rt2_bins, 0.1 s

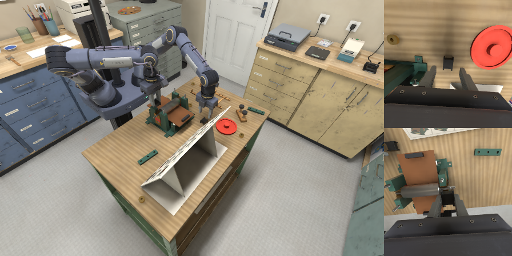R 465 -94 194, 0 0 -100, -2 -100 0, 28. L 625 109 68, 0 0 -100, 100 0 0, 54. Base. Camera 1024 -538 777, -40 54 -74, 77 63 4

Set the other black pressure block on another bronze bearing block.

0 127 131 120 128 128 129 212 128 128 128 128 128 128 131 128 128 128
